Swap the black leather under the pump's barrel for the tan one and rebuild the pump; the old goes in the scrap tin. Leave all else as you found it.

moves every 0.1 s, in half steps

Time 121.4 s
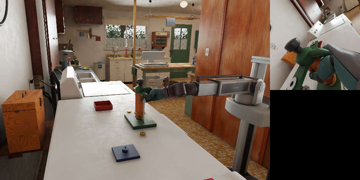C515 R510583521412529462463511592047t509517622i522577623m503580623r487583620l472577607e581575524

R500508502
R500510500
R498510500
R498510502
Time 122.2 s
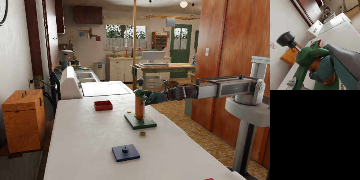C515 R510588521412529462463511592047t509517622i522577623m503580623r487583620l472577607e581579525

R498510500
R498510500
R498506502
hold
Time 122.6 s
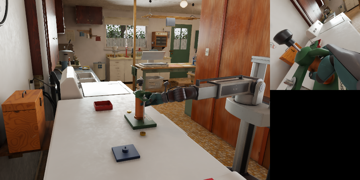C515 R510589521412529462463510592048t510516622i523577623m504580623r487582619l472576607e581581524

hold
R498500502t510551474r501492499
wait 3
R498506502t505535489i498481497m500488498r500495500l500499500
R498508500t501506499i500497500m500498500r500499500l500499500
Rt500499500i500501500m500501500r500501500l500501500
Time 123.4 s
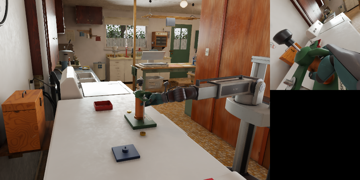C515 R510589521412529462463510592049t510515622i523578623m504581623r488583619l472576607e581581524

R496506500498498500500
Rt500500499i500501500m500501500r500501500l500501500
R498506500500500500500m500501500r500501500l500502500
R498504500t500497499i500504500m500504500r500505500l500504499
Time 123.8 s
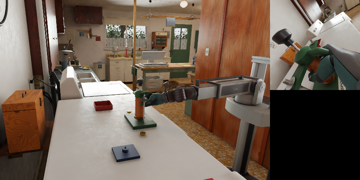C515 R510590521412528461463511592053t510513622i523580623m504583623r488584619l473578607e581582525

Rt502494500i499508500m500507500r500508500l500508498
Rt504491500i499511499m500510500r500510500l500509498
R502502504t504492501i499510499m500511500r500510500l500509497
R521504512t503493500i499509498m500510499r500510500l499509497
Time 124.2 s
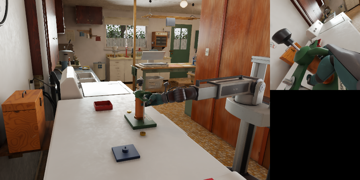C515 R510590521412528461463511592072t513505622i522590622m504593623r488595619l473588605e581582525

R544504520t501497500i499504499m500506500r500506500
R556504525t501499500m500502500r500502500l500503499
R552504524i500498500m500499500r500498500
R529504516500502500500m500497500r500497500
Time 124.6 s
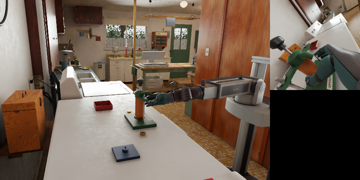C515 R521590526412528461463511592079t515502622i521594622m504598623r488600620l472593603e592582529

Rm500497500r500497500
Rm500497500r500498500
Rm500497500r500498500
Rr500498500
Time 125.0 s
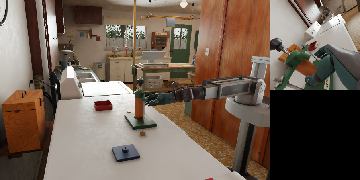C515 R522590526412528462464511593077t515502622i521593622m504594623r488596620l472593603e593582530

Rt500499500i500502500m500499500r500497500
Rt500495500i501505499m501503500r499487501l500494502
Rt500491500i502508498m502508500r501458489l502473503
R498502502t500490500i502509498m502511500r502445472l507450489
Rt500492500r504453463l508449472
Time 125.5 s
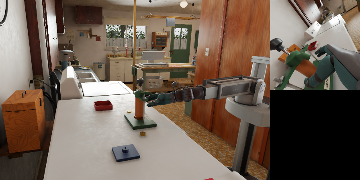C515 R522590526412528462464511593088t515496622i523599620m505598623r488568617l474577606e593582530

Rr502477473l504467469
R498502500l504487478
Rr501498496l502497490
R496504502500498498500t500502500i500498501m500498500r501498493l502499495
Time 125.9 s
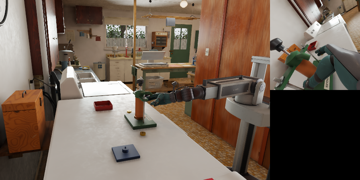C515 R522590526412528462464511593093t515490622i523604619m506605623r491533584l481533575e593582530

R489508513506492496500t500506500i500495502m500495500l501499497
R482510524514486495500t500509500i500492502m500492500
R480512528519480492500t500510500i500491503m500490500
R480512530523476490500t500510500i500490502m500489500
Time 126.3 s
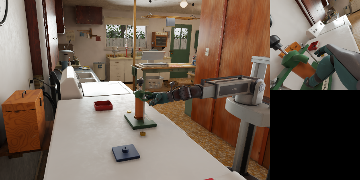C515 R520592530417535457455504589083t515498622i523596621m506597623r492531578l482532571e591582536

R480510530525476490500t500511500m500489500
R478510530527474490500t500511500i500492501m500489500
R478512528527474490500t500509500i500492501m500489500
R478510528525474490500t500507500i500490500m501488500
